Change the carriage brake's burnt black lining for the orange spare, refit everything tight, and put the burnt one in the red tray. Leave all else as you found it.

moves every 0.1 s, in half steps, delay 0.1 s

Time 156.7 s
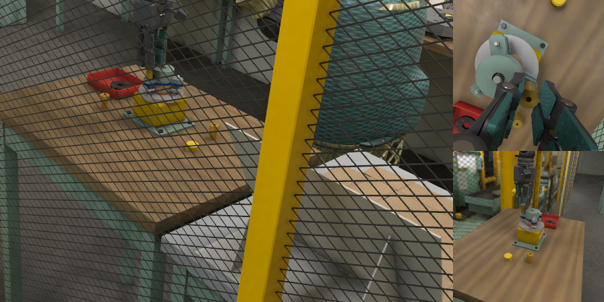C529 R469645620500600500426500433021e463563738

R501496498500614500500e549448488
R501496498500616500500
R501496498500620500500e560446482
R501496498502618501500
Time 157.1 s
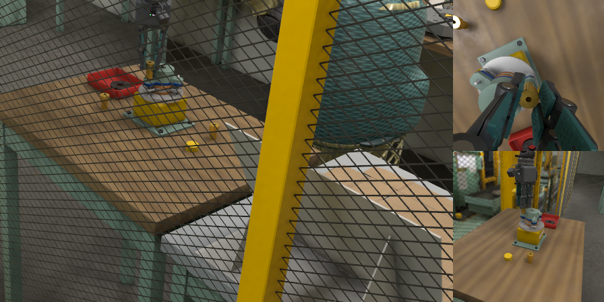C529 R469645620500600500401501514021e474552735

R501496498500618500500e571448475
R501496498500620500500
R501496498500620500500e582450468
R501496498502620501500e585454465
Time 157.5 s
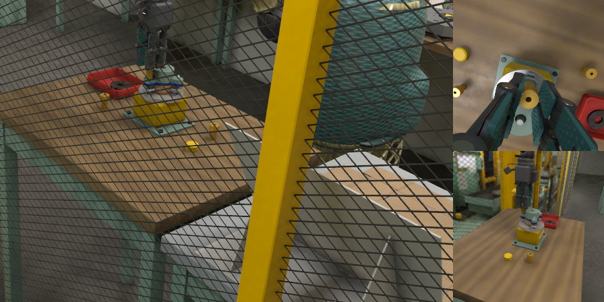C529 R469645620501600500448501586021e490541729

R501496498502620501500
R501496498502620501500e595462455
R501496498502620501500
R501496498502620501500e600474446
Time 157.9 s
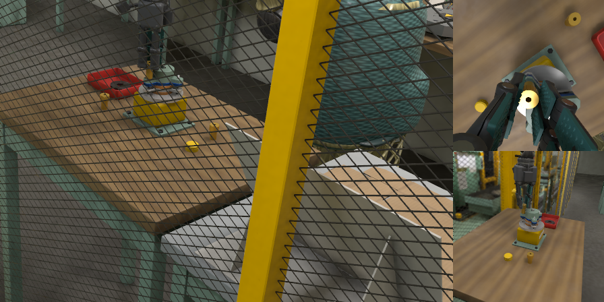C529 R469645620501600500534500594021e509533720

R501496498502620501500
R501498498502620501500e600486439
R503498499502616501500
R503496499502580501500
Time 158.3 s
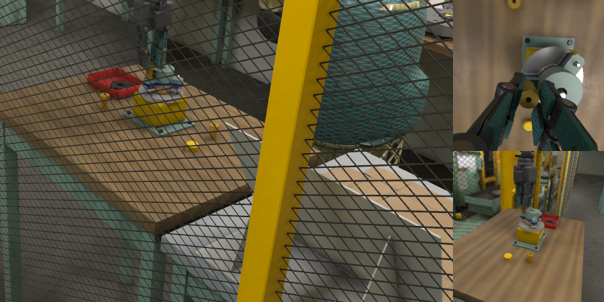C529 R469645620501600499595499532021e529530708

hold
R503496499502506501500
hold
hold
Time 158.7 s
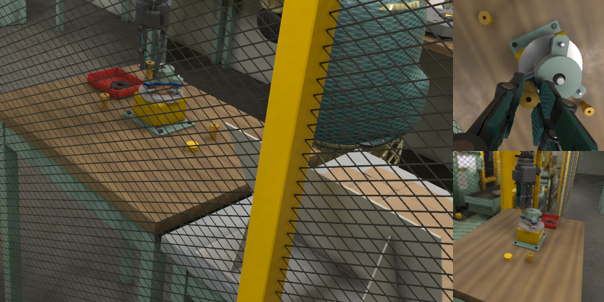C529 R469645620500600500600500507021e533531705

R503498499500500500500
hold
hold
hold
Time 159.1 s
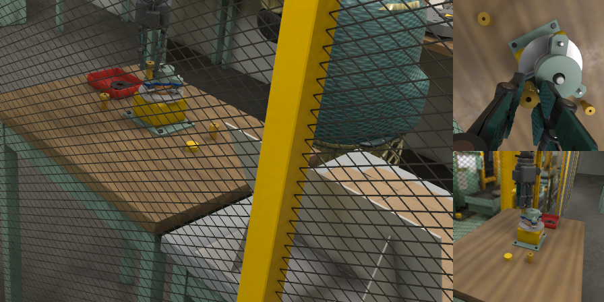C529 R469645620500600500600500506021e534531705

R503498499500488500514
R503498499500446500510
R500498500500402500500e425500550
R497500501500384500500e405506560
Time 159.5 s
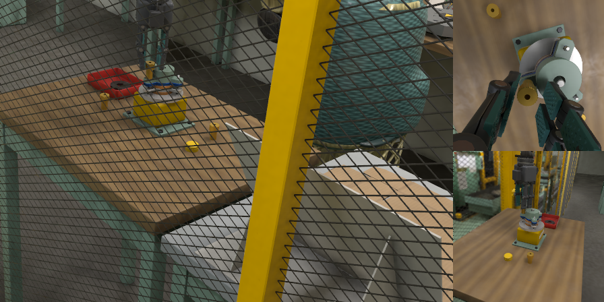C529 R469644620500600500591500542031e526530710

R499500502500380500500
R503500499500382500500e403520556
R503500499500380500500
R497500501500382500500e405532548
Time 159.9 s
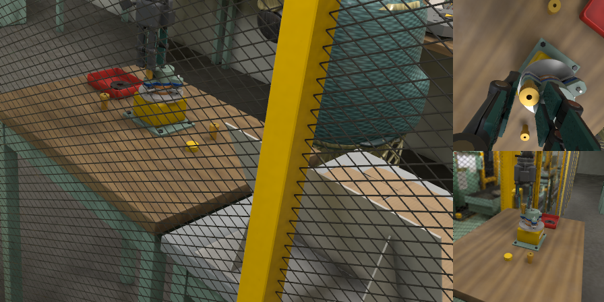C529 R469645620500600500524500597031e505534722

R500500500500380500500
R500500500500380500500e411544539
R500500500500380500500e413548536
R500500500500380500500e418552532
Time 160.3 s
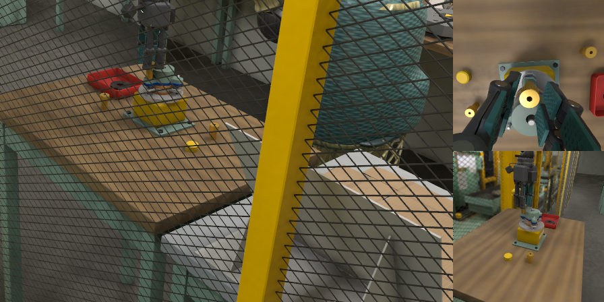C529 R469644620500600500439500579031e486543731

R501500498500382500500
R503500499500380500500e431554521
R501500498500380500500
R500502500500382500500e440554515
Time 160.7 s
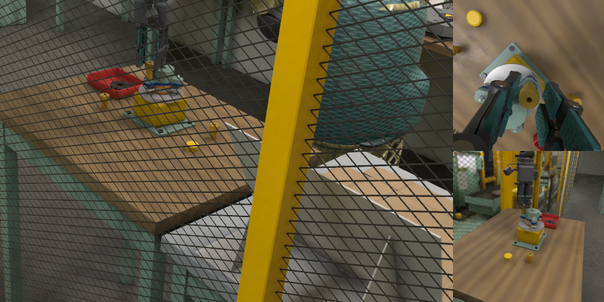C529 R469644620500600500400500502031e471554735

R500500500500386500500
R502500501500386500500e450552509
R503500499499386502500
R500502500499388502500e460548504
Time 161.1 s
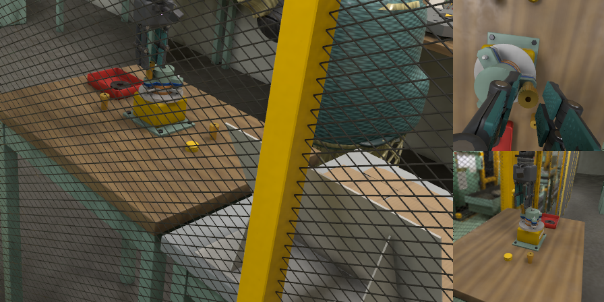C529 R469644620500600500433500426031e461565738

R500500500502390501500
R501500498500392500500e467544501
R501500498500392500500
R500500500500434500469
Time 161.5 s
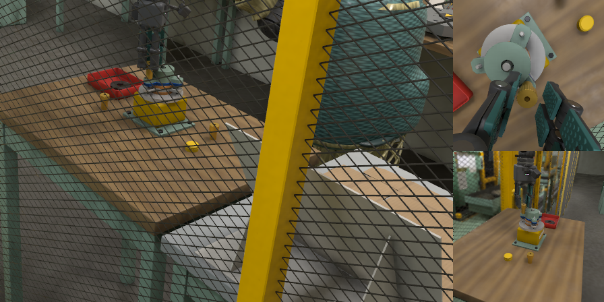C529 R469645620500600500509500400031e454574738

R503500499500518500500e503496499
R503498499500582500500
R501498498500606500500e529462499
R501498498500610500500
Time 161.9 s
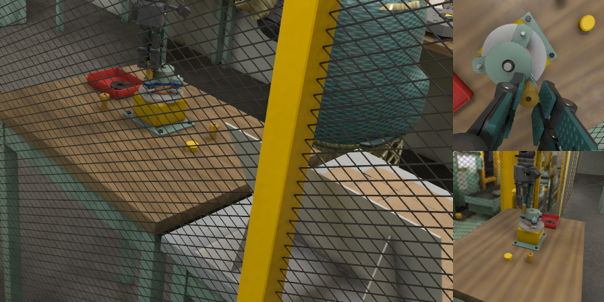C529 R469645620500600500469500405021e457570738

R501498498500614500500e535456496
R501498498500616500500
R501498498500616500500
R501498498500614500500e548450490
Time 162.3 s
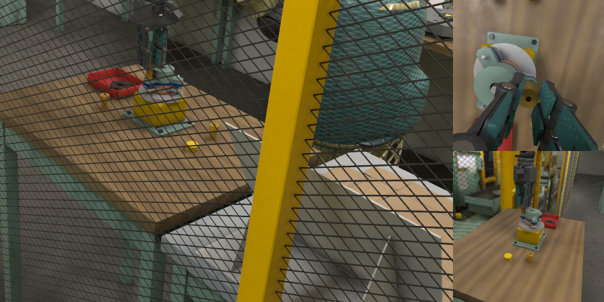C529 R469645620500600500408500460021e465560737

R501498498500616500500
R501498498500618500500e559448484
R502498497500620500500
R502498497500620500500e571446475
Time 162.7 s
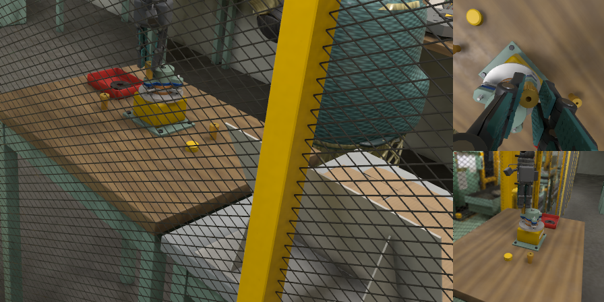C529 R469645620501600500411501545021e477549734

R501498498500618500500
R501498498500620500500e581450467
R501498498502622501500
R501498498502620501500e590458459
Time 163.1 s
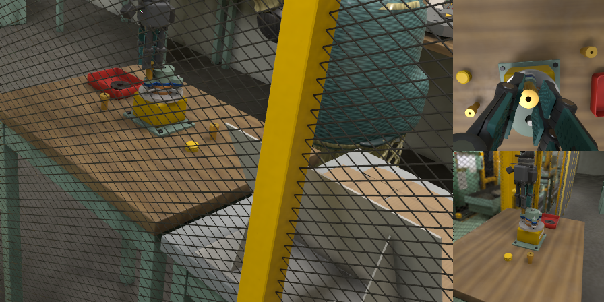C529 R469645620501600500479501598021e494539728

R501498498502620501500
R501498498502618501500e596468450
R501498498502620501500
R501500498502620501500e601480442
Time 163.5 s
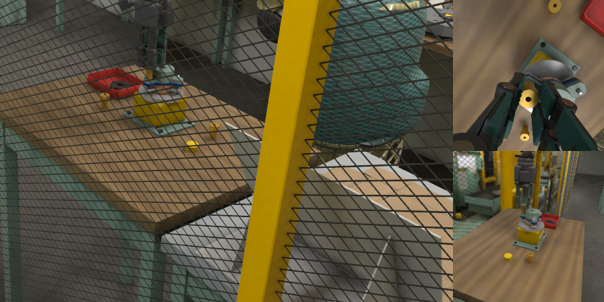C529 R469645620501600500563500577021e513532718

R501500498502620501500
R501500498502616501500e596494439
R501498498502580501500
R501498498501532503500
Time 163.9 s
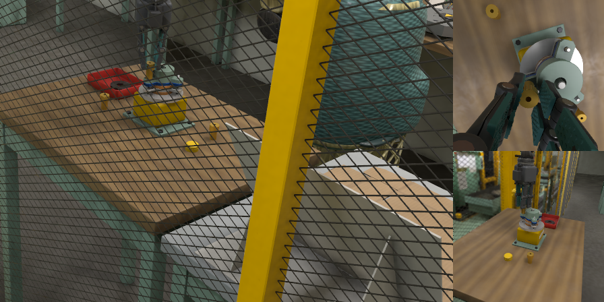C529 R469645620501600500600499510021e531531706

hold
hold
R500498500500498500515
R500498500500498500511
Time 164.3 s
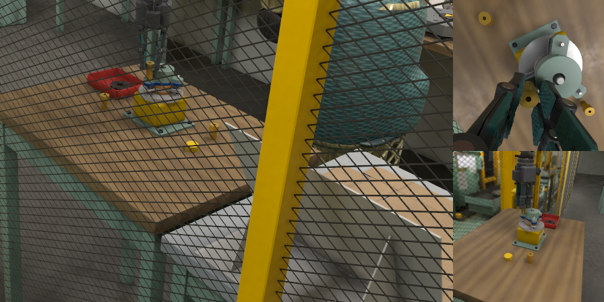C529 R469645620500600500600500507024e532531706

hold
hold
hold
hold
R503490499500492500500
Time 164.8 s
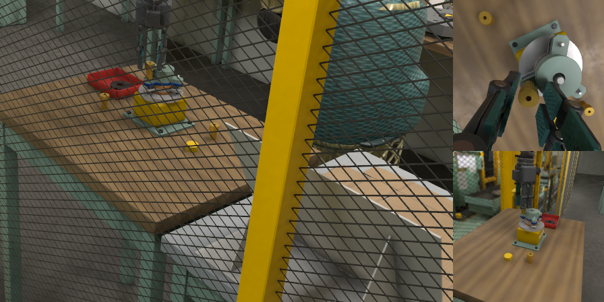C529 R469644620500600500600500508032e532531706

R505470499500474500500
R518460497500450500500
R545468492500422500500e468490549
R570482484500400500512e459494552
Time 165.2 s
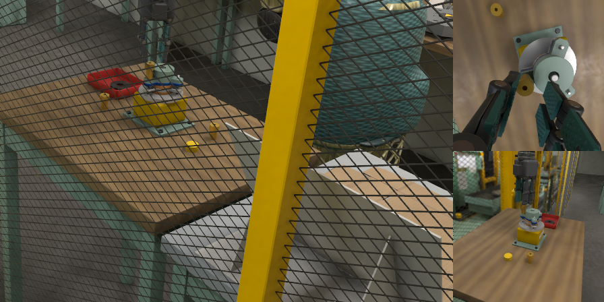C529 R474638619500600500590500543032e528529713

R584494481502394501500e458498542
R592504479502392501500e455504531
R595512478500392500500e450508521
R590524480501392498500e443516510
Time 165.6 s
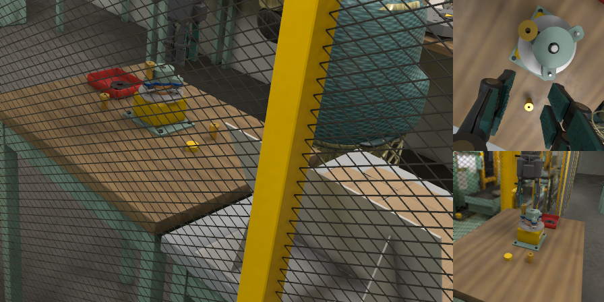C529 R493638614499600500531500595044e519529720

R576542483501394498500e434526497
R562566486501394498500e424538487
R547580489501394498500e416546477
R538586491499394497500e414554471
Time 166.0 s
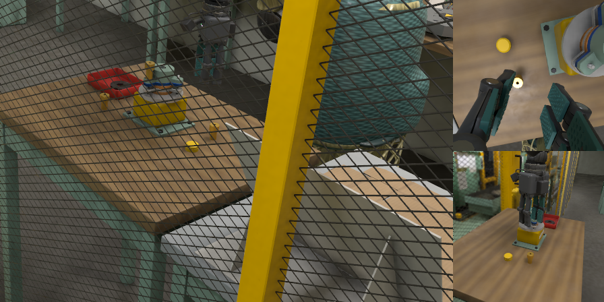C529 R506651611499600501454499589044e504536717

R533588492499394497500e416558468
R527580493500398500500e423560469
R514564497500408500500e429556478
R504544500500428500500e444546487
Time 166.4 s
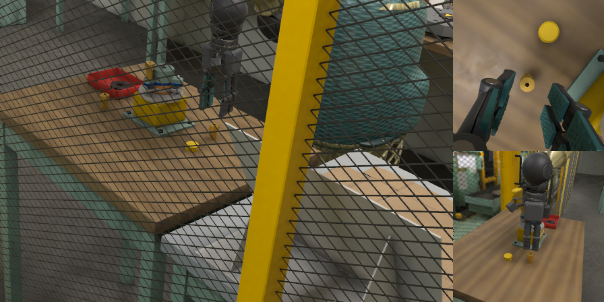C529 R512668610500600500406499533044e488549710

R502522501498462499500e470524496
Re492508502
R502498501500500500500
R500498500
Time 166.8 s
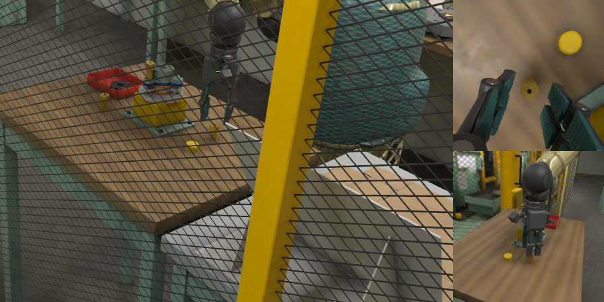C529 R512671610500600500401500516044e484552710

hold
hold
R500510500
R499520497
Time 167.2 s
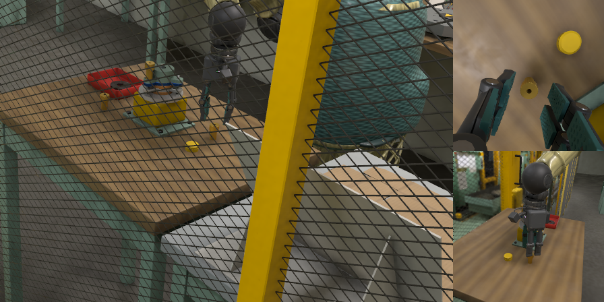C529 R512671610500600500401500517044e484552710

R499526497
R500522500
R501516503
R500510500
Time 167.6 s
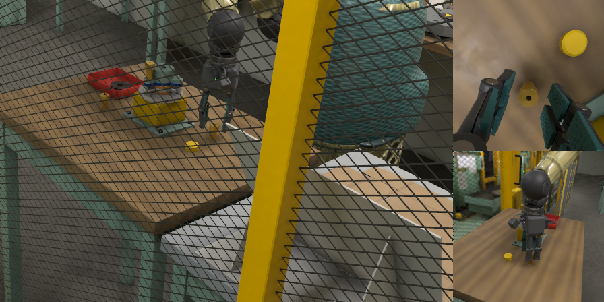C529 R512676610500600500401500517044e484553707

hold
hold
R502498501500500500460
R502500501500500500460
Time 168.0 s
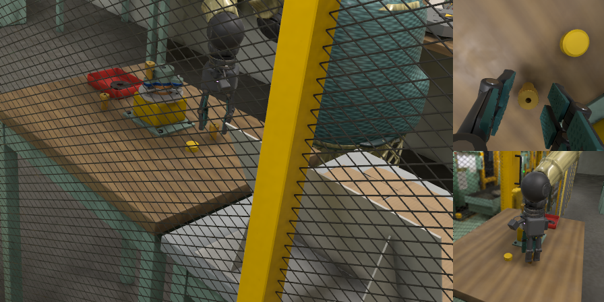C529 R512676610500600500401500517042e484554707

R500500500500500500460
R501500498500500500477
hold
hold
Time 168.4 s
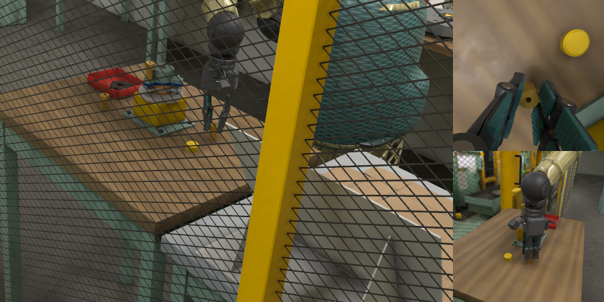C529 R512676610500600500401500517021e485554707

R500500500
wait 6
R499474502500470500500e476510516
R499446502500438500500e459516533
R492424505500416500500e450522544
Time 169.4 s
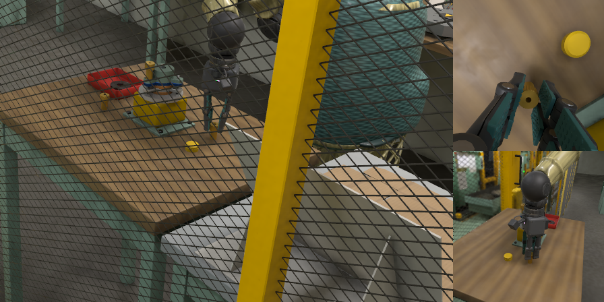C529 R512673610500600500400500502021e480555710

R489412507500402500500e446528547
R482406510502394501500e445530548
R478408513502394501500e451532543
R478412513500396500500e456532539
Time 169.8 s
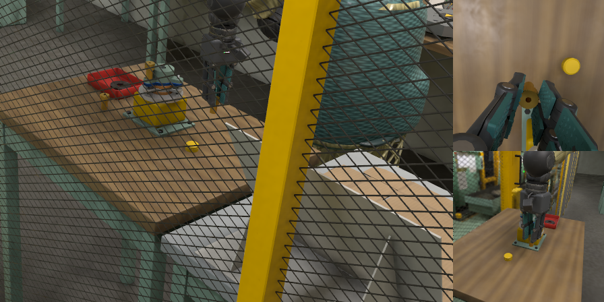C529 R509654612500600500425500434021e469561721

R477412514500396500500e460530534
R470420519502400501500e462530531
R459434524502402501500e461536533
R447452529500402500500e458542538
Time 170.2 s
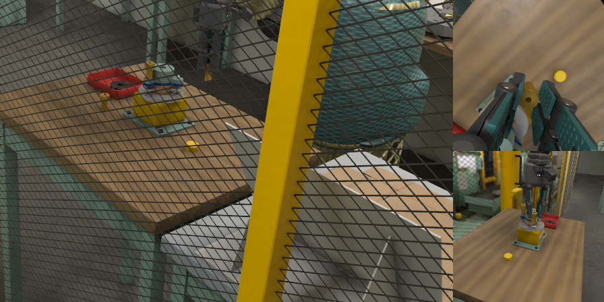C529 R503636615500600500491500400021e460568729

R439476535500402500500e453550542
R435498538502402501500e452556541
R446524531502404501500e455560529
R464544520502410501500e462558517
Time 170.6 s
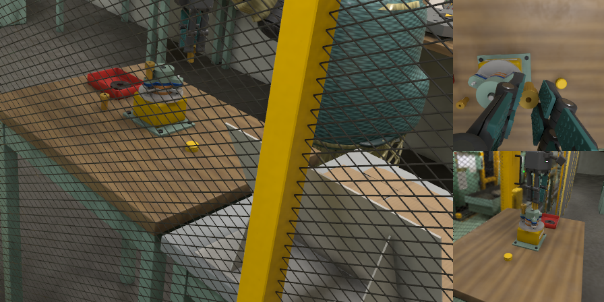C529 R489633623500600500560500420021e450580737

R485546510502442501500
R496534502
R501516498
R503504499
